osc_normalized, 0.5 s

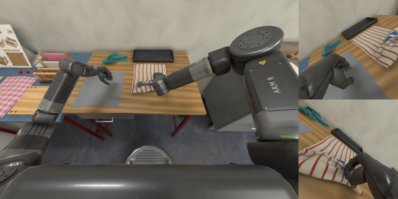R 542 -43 849, 27 -1 -96, 96 -3 27, 0, tips 16 41 122, 23 54 124, 6 54 123, -10 43 56, -22 42 51. L 539 261 882, -4 -25 -97, -99 17 0, 26, tips 15 -26 125, 21 -67 125, 4 -67 125, -13 -68 122, -27 -70 109. Base. Head 0 54. Camera 88 2 1359, 54 0 -84, 0 -100 0

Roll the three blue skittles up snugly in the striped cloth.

[0.034, -0.002, 0.001, -0.002, 0.037, 0.000, 1.00, 0.000, 0.000, 0.000, 0.000, 0.000, 0.000, 0.000, 0.000, 0.000, 0.000, 0.000, 0.000, 0.000, 0.000, 0.000, 0.000, 0.000, 0.000, 0.000, 0.000, 0.000, 0.45, 0.000, 0.000, 0.000, 0.000, 0.000, 0.000, 0.000, 0.000, 0.000, 0.000, 0.000, 0.000, 0.000, 0.000, 0.000, 0.000, 0.000, 0.000, 0.000, 0.000]
